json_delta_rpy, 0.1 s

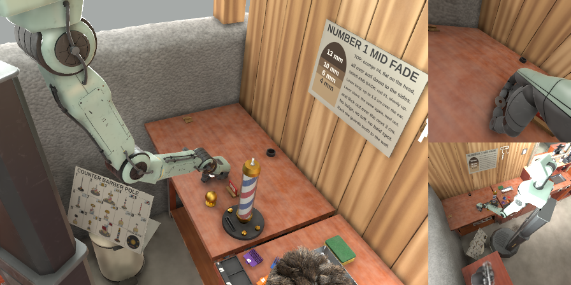R 611 -69 757, 7 20 -98, 94 -33 0, 14, tips 22 32 129, 23 77 131, 8 52 89, -13 48 79. Base. Camera -323 -575 1836, 68 37 -64, 51 -86 5

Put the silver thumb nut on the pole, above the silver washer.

{"arm": {"grip": 0.09}}
